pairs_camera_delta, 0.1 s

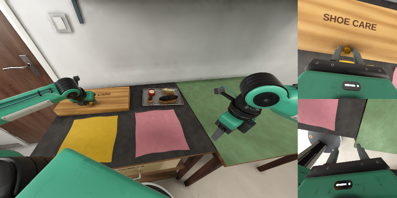R 281 134 392, 0 75 66, 88 -31 36, 60. L -362 20 633, -6 32 95, 99 -7 9, 38. Camera 524, 0 -74 -67

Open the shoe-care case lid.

R: position x=+0 y=+0 z=+0 | L: position x=-1 y=+2 z=+4 rotation rx=+0.4 ry=+0.1 rz=+0.0 grip=-24
